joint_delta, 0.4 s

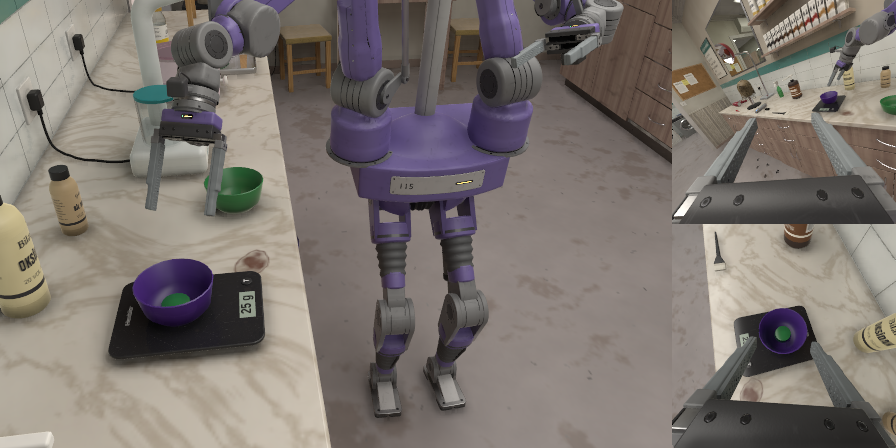R joints 43 11 102 25 50 148, 472 -547 167, 59 -20 -78, -32 -95 0, 80. L joints 15 -36 100 91 64 68, 332 50 309, 65 -76 -7, -74 -61 -27, 80. Torso joints 281. Camera 1240 -430 619, -83 12 -55, 15 99 0

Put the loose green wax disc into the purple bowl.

R509477507526485479500 L500500500500499500500
